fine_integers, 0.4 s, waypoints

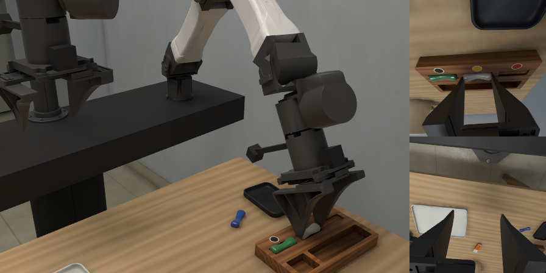R 262 -126 980, 4 1 -100, 1 100 1, 75. L 557 136 814, 49 -8 -87, 12 99 -3, 44. Camera 835 -358 1208, -66 63 -41, 69 72 1
26191,-12551,98024,156,31038,129,7500,55704,13561,81426,1521,26171,-774,4414

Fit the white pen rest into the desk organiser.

26199,-12526,98029,159,31047,146,7500,55766,13488,81446,1515,26127,-829,5914
